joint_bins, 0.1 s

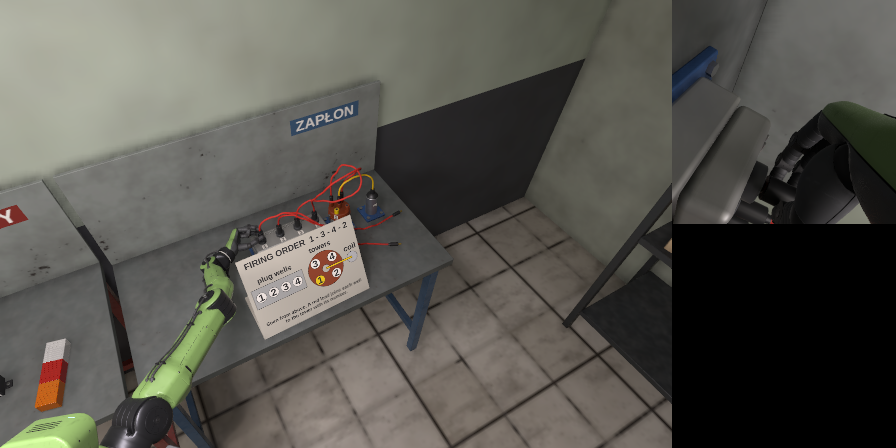R joints -33 80 48 -61 40, 112 -909 121, -80 -60 -7, 60 -80 7, 15, tips 8 30 123, 23 59 125, 3 60 125, -10 43 56. Torso joints 640. Base. Camera -439 25 1348, 17 -64 -75, -97 -25 -1

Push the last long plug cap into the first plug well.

127 128 128 130 128 0 128 128 128 128 128 128 128 128 128 128 128 128 128 128 128 128
